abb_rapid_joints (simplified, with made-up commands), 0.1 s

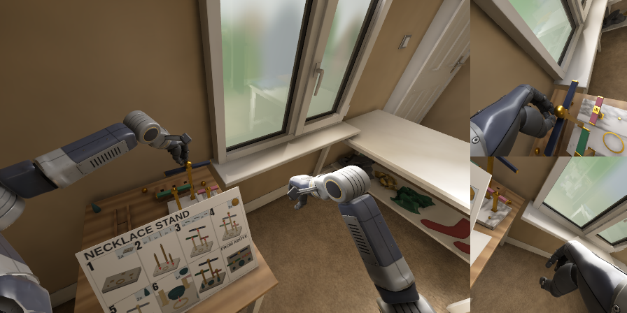R joints 41 40 -52 108 32 -91 11, 505 -164 929, 0 0 -100, 95 30 0, 11, tips 15 29 124, 15 65 125, 6 43 74, -10 40 66, -22 39 60. L joints 50 91 -87 82 74 -60 27, 614 244 988, 0 1 -100, -99 16 1, 0, tips 16 -39 122, 23 -53 124, 6 -48 123, -9 -40 60, -21 -40 54. Torso joints 560. Base. Head 4 39. Camera 120 7 1432, 77 6 -64, 7 -100 0
T_ROB_R: MoveAbsJ [41.0,40.2,-52.4,107.8,32.3,-91.2,10.6], v10, fine, tool0;
T_ROB_R: g_MoveTo 10.6;
T_ROB_R: Set_thumb [15.3,28.6,124.1];
T_ROB_R: Set_index [15.3,65.3,125.2];
T_ROB_R: Set_middle [6.3,43.2,74.3];
T_ROB_R: Set_ring [-10.1,40.4,65.9];
T_ROB_R: Set_little [-21.7,39.2,59.7];
T_ROB_L: MoveAbsJ [49.6,90.6,-87.2,81.9,73.8,-59.6,27.5], v10, fine, tool0;
T_ROB_L: g_MoveTo 0.0;
T_ROB_L: Set_thumb [16.2,-39.1,121.6];
T_ROB_L: Set_index [23.1,-52.9,124.4];
T_ROB_L: Set_middle [6.1,-48.1,122.9];
T_ROB_L: Set_ring [-9.4,-39.8,60.0];
T_ROB_L: Set_little [-20.9,-40.0,54.1];
Set_torso [559.9];
Set_base [0.0,0.0,0.0];
Set_head [4.3,39.3];

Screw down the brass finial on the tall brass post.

T_ROB_R: MoveAbsJ [41.2,39.8,-52.6,107.9,32.0,-91.0,10.4], v20, fine, tool0;
T_ROB_R: Set_thumb [15.4,28.8,124.2];
T_ROB_R: Set_index [15.6,64.6,125.1];
T_ROB_R: Set_middle [6.1,43.4,73.8];
T_ROB_R: Set_little [-21.0,39.3,59.1];
T_ROB_L: MoveAbsJ [50.1,87.1,-82.9,75.1,88.9,-59.3,-5.9], v300, fine, tool0;
T_ROB_L: Set_thumb [16.2,-46.1,119.2];
T_ROB_L: Set_index [21.9,-45.9,121.9];
T_ROB_L: Set_middle [5.6,-44.1,121.4];
T_ROB_L: Set_ring [-9.9,-39.9,58.3];
T_ROB_L: Set_little [-20.7,-40.2,52.8];
Set_torso [562.2];
